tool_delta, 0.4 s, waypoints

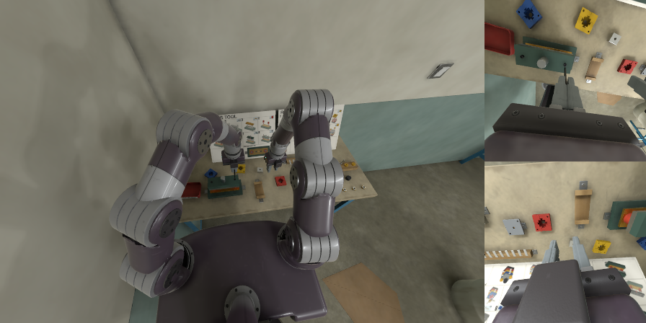R 156 718 448, 0 100 0, -97 -1 -26, 30. L -39 659 411, 0 100 1, 99 0 14, 4. Camera 890, 0 82 57, 100 0 0

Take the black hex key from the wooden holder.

L502499522500500513496
